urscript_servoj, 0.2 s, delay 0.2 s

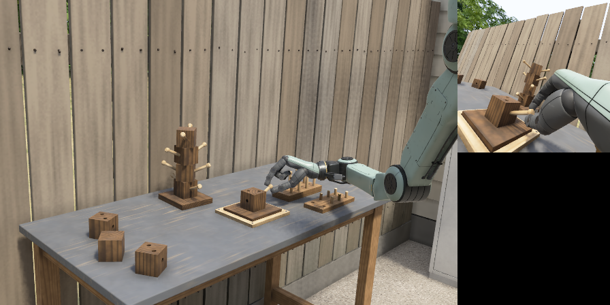R joints 21 22 65 86 -77 -74, 684 36 79, 27 72 -64, 58 41 70, 3, tips 19 40 149, 22 70 150, 8 54 78, -14 51 70. Torso joints 691. Camera -493 1048 569, 79 -56 -24, -57 -82 4
servoj([0.3742, 0.3764, 1.1348, 1.4942, -1.3435, -1.2982])
rq_move(248)
set_thumb([0.019, 0.040, 0.149])
set_index([0.022, 0.070, 0.150])
set_middle([0.008, 0.054, 0.078])
set_ring([-0.014, 0.051, 0.070])
set_torso([0.691])

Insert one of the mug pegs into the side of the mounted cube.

servoj([0.3677, 0.3715, 1.1136, 1.5197, -1.3369, -1.3179])
rq_move(255)
set_thumb([0.020, 0.045, 0.147])
set_index([0.022, 0.065, 0.148])
